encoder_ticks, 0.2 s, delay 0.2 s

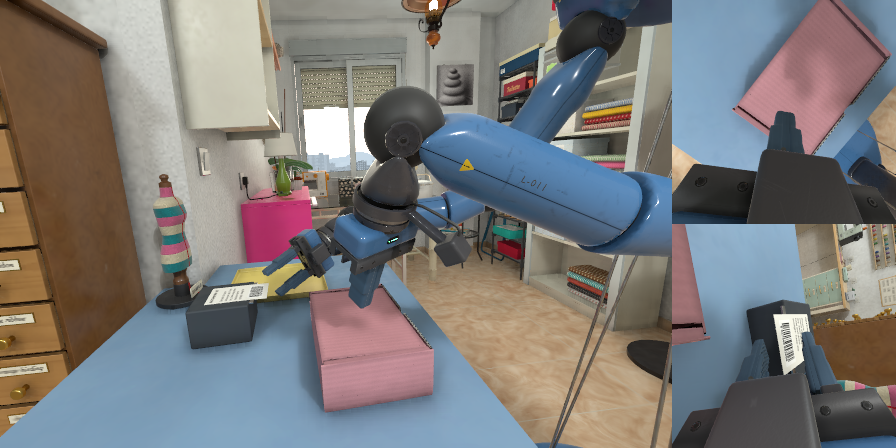R joints 6 28 59 58 -41 -146, 769 -168 92, 79 47 -39, 43 3 90, 40. L joints -8 31 84 21 -101 -43, 633 55 147, 15 -38 -91, -85 -51 7, 0. Torso joints 677. Base. Camera 697 441 325, -9 -98 -20, -99 10 -6
2119,2361,2718,2707,1587,390,40,1952,2405,2998,2287,894,1558,0,677,0,0,2048

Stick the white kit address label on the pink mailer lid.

2113,2412,2618,2764,1621,317,40,1952,2405,2999,2287,894,1558,0,677,0,0,2048
